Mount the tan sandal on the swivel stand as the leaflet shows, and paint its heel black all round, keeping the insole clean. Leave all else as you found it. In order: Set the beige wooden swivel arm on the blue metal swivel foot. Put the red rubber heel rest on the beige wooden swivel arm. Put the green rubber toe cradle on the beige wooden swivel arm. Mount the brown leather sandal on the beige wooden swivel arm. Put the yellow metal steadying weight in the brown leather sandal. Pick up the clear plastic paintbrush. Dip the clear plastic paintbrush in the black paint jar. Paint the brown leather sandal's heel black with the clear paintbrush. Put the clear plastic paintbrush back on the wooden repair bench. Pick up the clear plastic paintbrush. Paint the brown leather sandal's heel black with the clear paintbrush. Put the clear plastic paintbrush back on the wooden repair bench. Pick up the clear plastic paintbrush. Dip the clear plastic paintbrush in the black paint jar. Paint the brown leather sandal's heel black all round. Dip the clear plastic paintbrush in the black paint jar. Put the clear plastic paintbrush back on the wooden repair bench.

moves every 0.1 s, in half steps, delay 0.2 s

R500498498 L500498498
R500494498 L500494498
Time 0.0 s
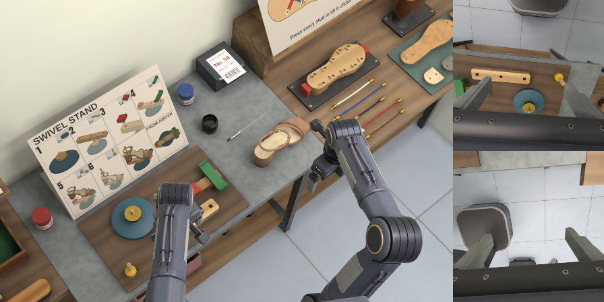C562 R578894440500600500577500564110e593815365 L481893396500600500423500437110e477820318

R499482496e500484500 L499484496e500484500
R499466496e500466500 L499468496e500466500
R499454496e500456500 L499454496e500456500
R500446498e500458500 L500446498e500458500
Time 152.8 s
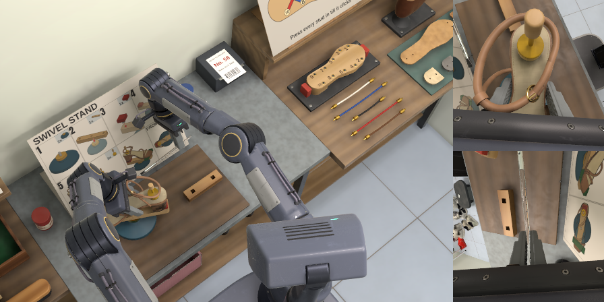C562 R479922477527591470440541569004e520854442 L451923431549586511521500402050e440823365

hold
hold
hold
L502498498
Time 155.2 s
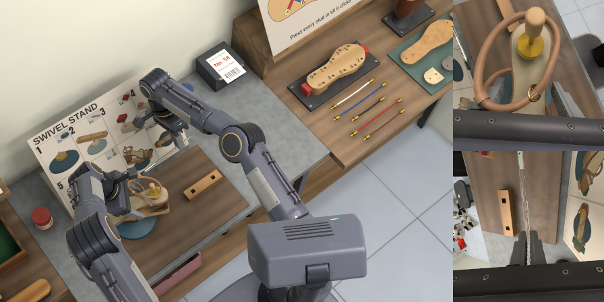C562 R479922477527591470440541569004e520854442 L452923431549586510520500402070e440823366

hold
L502498498
hold
hold
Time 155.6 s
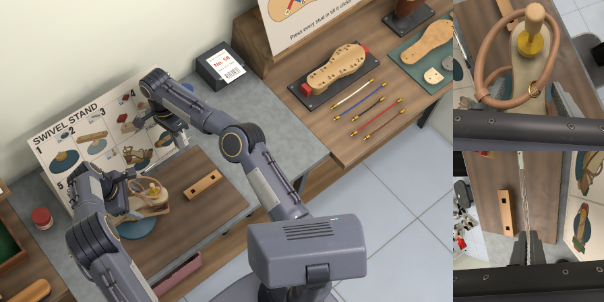C562 R479922477527591470440541569004e520854442 L451923431549586509519500402070e440823366

hold
hold
hold
R506500489507500507500e535468515
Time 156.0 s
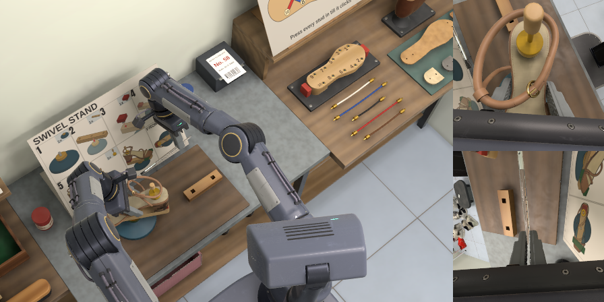C562 R479922477527591470440541569004e520854442 L451923430549587509519500402051e440823366

R511498478516498514500
R514494472519498517500
R512496470517500518500
R512498472517500518500
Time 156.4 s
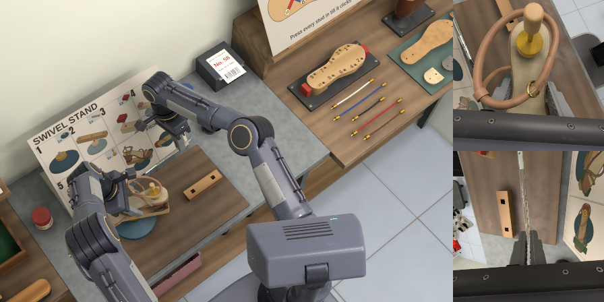C562 R480923475523594476438534570004e527846444 L451923431549586509519500402051e440823366

R512496472519498517500
R512496472521498519500
R509496468524496523500
R519498465517498516500
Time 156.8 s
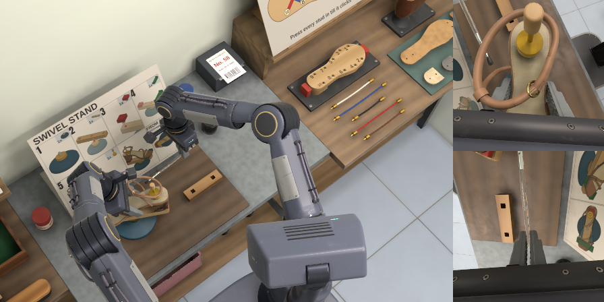C562 R482922469511599489434516573004e539832444 L451923431549587509519500402051e440823366

R531498463507500507500
R529498475
R520500487
R518500497
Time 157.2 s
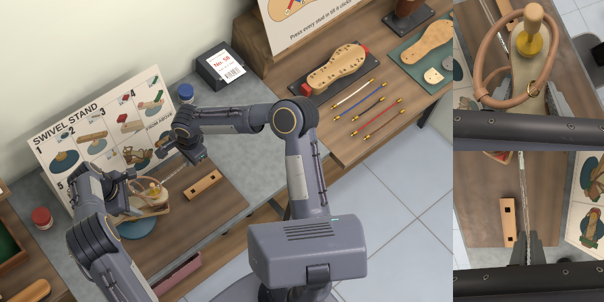C562 R486922463500600501433499574004e548821440 L452923430549586509519500402051e440823366

R518500499
R520500501
R520500497
R526500486498506498500
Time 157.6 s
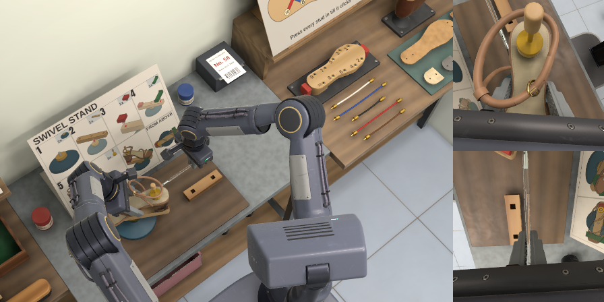C562 R489922462500600501434499575005e551819440 L452923430550586509518500402051e440823366

R536500470498520498500
R550500444498542498500
R553500421498558500500
R522498470500530498500e509488491
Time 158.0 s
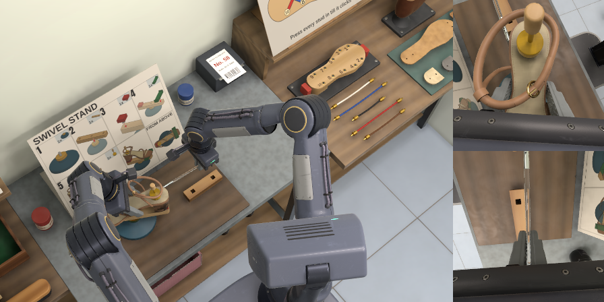C562 R493922461500600501438499579005e554816438 L452923430550586509518500402051e440823366

R477494550500480498500
R471496551496466499500 L499500504502496500500
R499498496
R520496459502508502500
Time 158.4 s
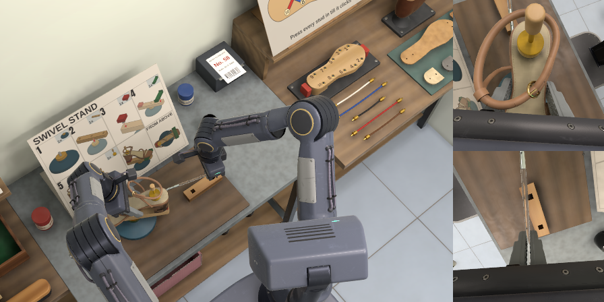C562 R498922457500600501456499590004e556814436 L452923430549587509519500402051e440824366

R527496449500522500500
R526498446500532498500
R527500437498540498500
R524500428498546500500 L500498498
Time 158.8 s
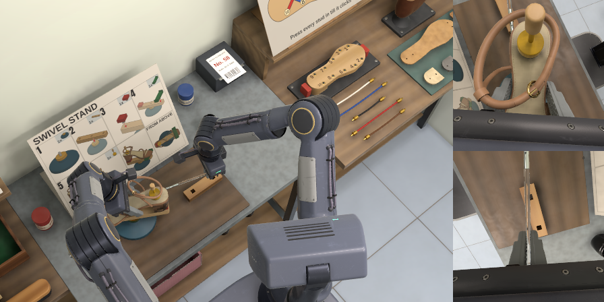C562 R500922453500600501459499591005e557812435 L451923431549586510519500402051e440823365

R518500420498548500500
R512498415498552498500
R503498411498554498500
R492500408500556500500
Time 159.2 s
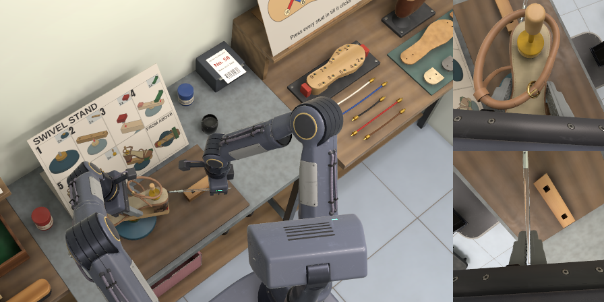C562 R505922440500600501493499600005e557805428 L451923430549586510519500402051e440823365

R484500407500558500500
R470500407498560500500
R460500409498562500500
R447500413498564502500
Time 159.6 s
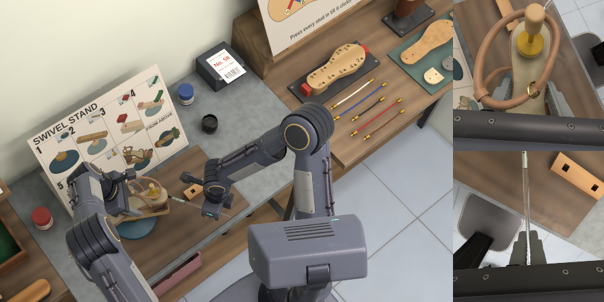C562 R504922422501600501536499593005e549800420 L451923430549587510519500402051e440823365

R435498419500566502500
R469498442500542502500 L504498499500500500500
R520498475498504502500
R534498495498468502500
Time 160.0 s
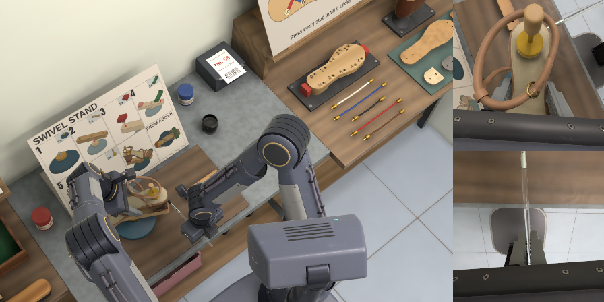C562 R494922405501600500576499565005e535798410 L451923430549587510520500402051e440823365

R510498502500446500500
R490498528500434500500
R485498563500434500500e523526559 L502500498
R497498573500456500500
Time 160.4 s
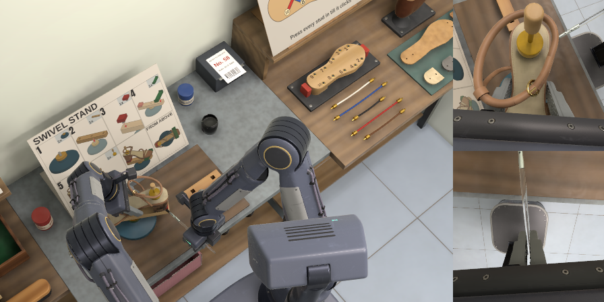C562 R496922402500600500564500577004e537797410 L451923431549587510520500402051e440823365

R513498561502482500500
R518498536502496500500
R513498516
R511500504
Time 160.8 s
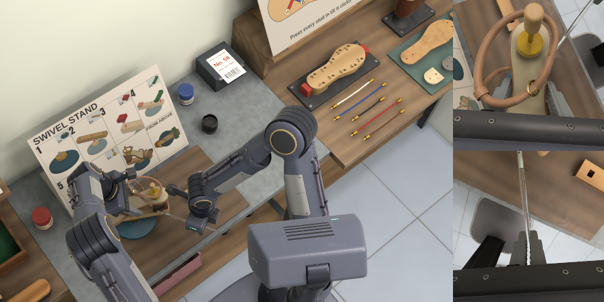C562 R496922415500600499535501594004e543801419 L451923431549587510520500402051e440823366

R512500502
R515498504
R515498504
R517500504
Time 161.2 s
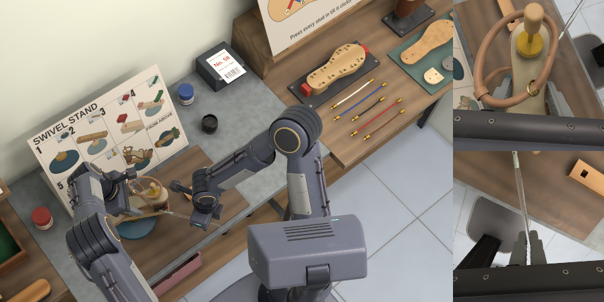C562 R498922417500600499533500594005e545801420 L451923431549587510520500402051e440823366

R517500506
R519500521502492500500
R523500545502474500500
R523500571500454500500
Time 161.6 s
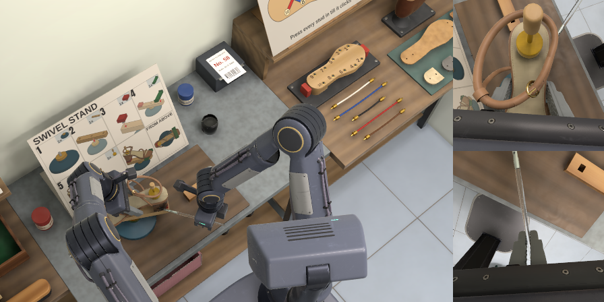C562 R500922418500600499533500594005e547800420 L451923431549587510521500402051e440823365

R519498584500444500500
R509496521502476500500
R496494436504524501500
R494494436502534500500
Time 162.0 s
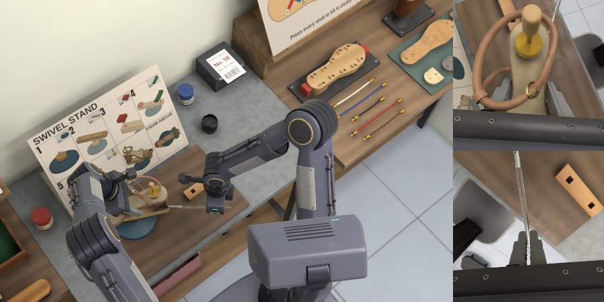C562 R505922430501600499501501600004e554803426 L451923431549587511521500402051e440823365

R500496502
R505500546498492500500
R506500552500476502500
R504498556502468502500
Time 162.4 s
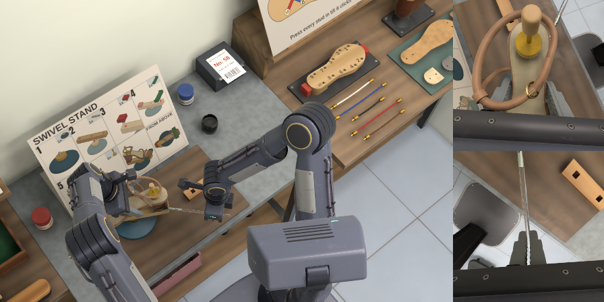C562 R505921424501600500514500599004e552801423 L451923430549586510520500402051e440823365

R502498564502460500500
R495500574502454500500
R489500576502452502500
R477500578502450502500
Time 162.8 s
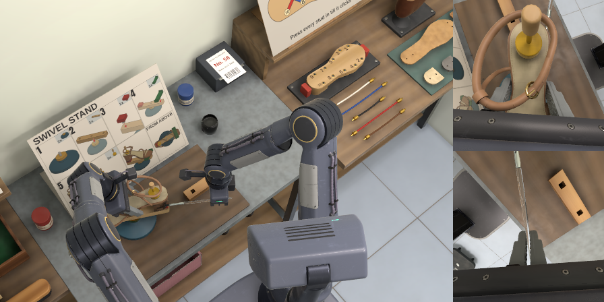C562 R506922436501600499488501599005e557804428 L451923431549587510521500402051e440823365

R469500577502448502500
R459500579502444502500
R449498576500440502500
R438498570500440502500
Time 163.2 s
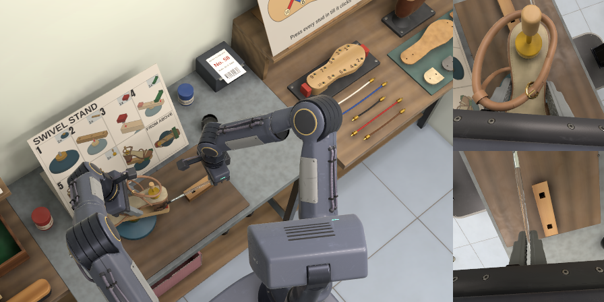C562 R502922451501600500451501587005e558811435 L451923431549587510521500402051e440823365

R429498565502440502500e463564536
R415500555503436504500
R408500548501432504500
R451498536500460502500
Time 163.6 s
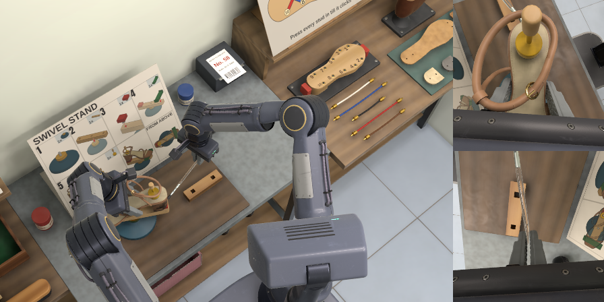C562 R492922465501600500420501560005e552823443 L451923431549587510520500402051e440823365

R510498525500496500500
R552498521494540485500
R562500519483568466500
R524500511478564461500
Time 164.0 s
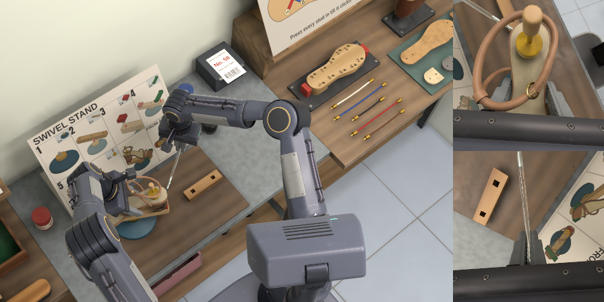C562 R481922475501600500404501529004e546831446 L451923430549587510520500402051e440823365

R486500502479546469500
R463498493480532477500
R462498491483526478500
R474500492488518486500
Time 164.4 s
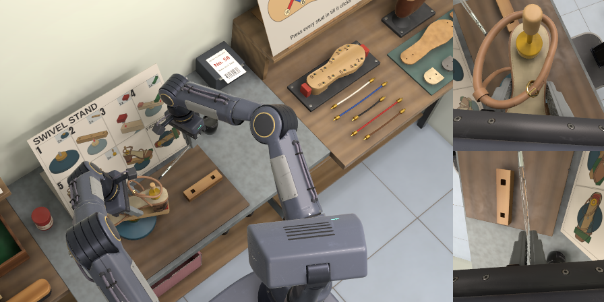C562 R486922478520596482427527563004e536840446 L451923431549587510520500402051e440823365

R489500494495508493500
R499498496
hold
hold
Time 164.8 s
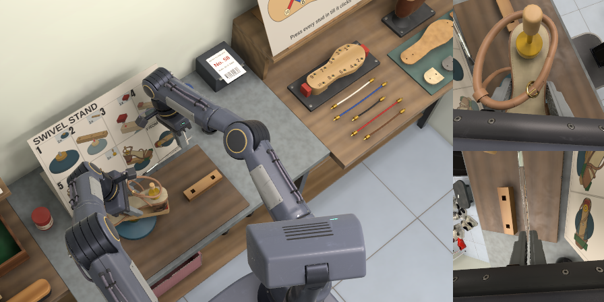C562 R480922478527591470440540569004e522853443 L451923431549586510520500402051e440823365

R502494490507498509500
R507488479517498516500
R510482472519498517500
R508484471519498517500
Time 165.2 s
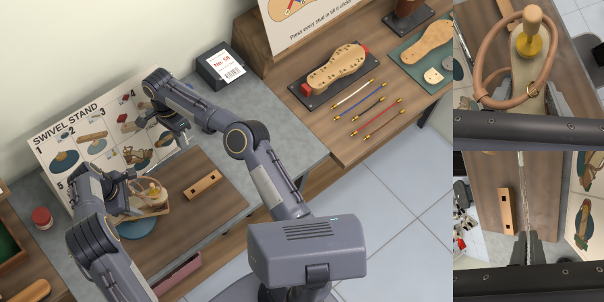C562 R480922477526592472439538569004e524850444 L451923431549586510520500402051e440823365

R508484471519500517500
R508486473519498519500
R508490473521496521500e555446490
R512496470523496521500
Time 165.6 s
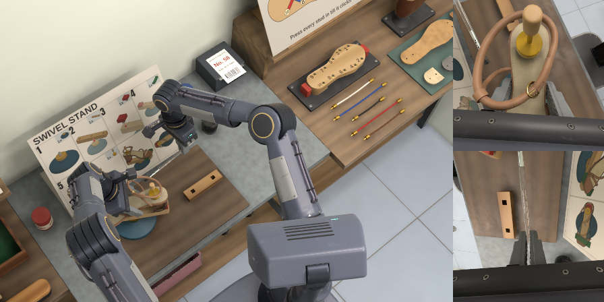C562 R482919471514598486435520573004e538832444 L451923431549587510520500402051e440823365

R523498464514498514500
R531498465
R525498480
R519500491
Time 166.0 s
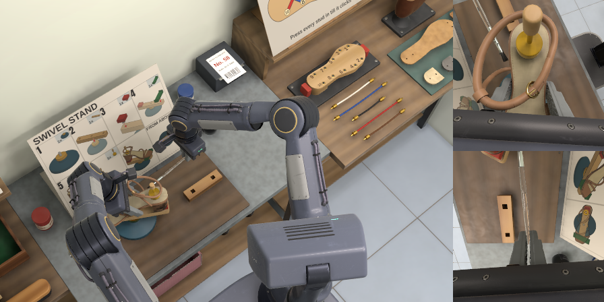C562 R484918466501600500432501573004e549821441 L451923431549587510520500402051e440823365

R518500497
R518500499
R518500499
R519502495500498498500
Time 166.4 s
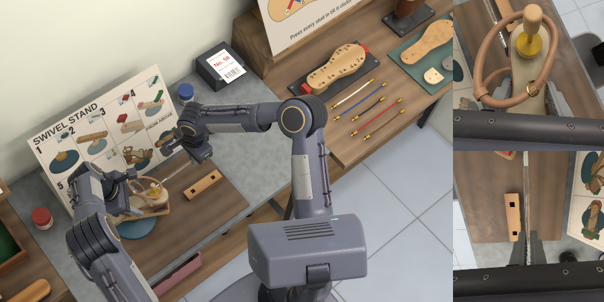C562 R489918463500600501433499575005e552818440 L452923430549587510519500402051e440823365

R530502481498510498500
R543502463498526498500
R557500433500550498500
R552498428500556498500
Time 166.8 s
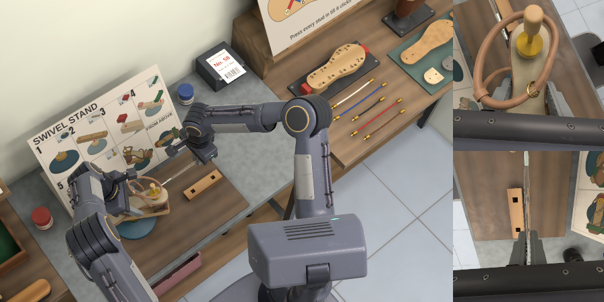C562 R493919462500600501437499577005e555817439 L452923430549587509519500402051e440823365

R506494497498514498500
R470492557496472499500
R477496538496470501500
R508498483500492502500
